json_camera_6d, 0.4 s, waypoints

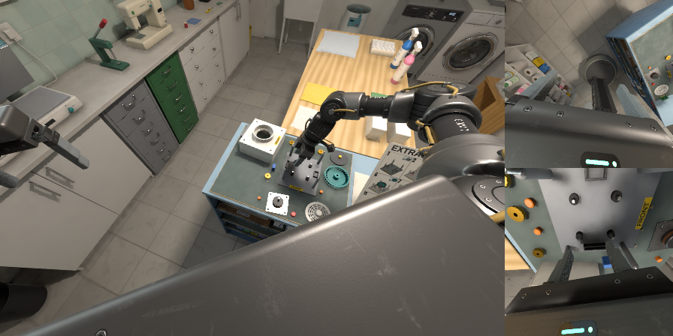R 200 -46 805, -19 49 85, -18 83 -52, 60. L -386 6 338, 0 53 85, 94 -29 18, 110. Base. Head -20 58. Camera 743, 0 -53 -85
{"right": {"position": [0.200, -0.046, 0.805], "rotation": [0.966, 0.247, 0.071, -0.175, 0.835, -0.522], "gripper": 0.060}, "left": {"position": [-0.386, 0.006, 0.338], "rotation": [-0.340, -0.797, 0.499, 0.940, -0.289, 0.180], "gripper": 0.110}, "base": [0.000, 0.000, 0.000], "head": [-0.347, 1.012]}

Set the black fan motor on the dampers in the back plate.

{"right": {"position": [0.163, -0.009, 0.722], "rotation": [0.993, 0.100, 0.070, -0.048, 0.847, -0.530], "gripper": 0.060}, "left": {"position": [-0.387, 0.006, 0.338], "rotation": [-0.340, -0.798, 0.498, 0.941, -0.289, 0.179], "gripper": 0.110}, "base": [0.000, 0.000, -0.001], "head": [-0.345, 1.012]}
